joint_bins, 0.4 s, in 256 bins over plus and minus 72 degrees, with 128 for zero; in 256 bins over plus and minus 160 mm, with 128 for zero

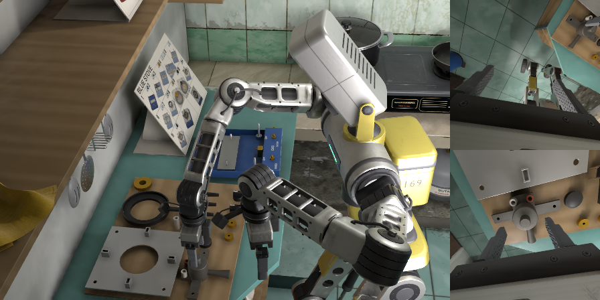R joints 105 -1 -129 74 -61 59 78, 477 13 102, 1 0 -100, -28 -96 -1, 72. L joints 146 59 -125 120 -60 91 -127, 340 250 321, 0 0 -100, 0 -100 0, 110. Torso joints 410. Base. Camera 467 1188 1338, -6 -79 -61, -99 11 -5

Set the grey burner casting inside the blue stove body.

116 128 130 123 117 126 130 167 128 128 128 128 128 128 128 255 128 128 128 128
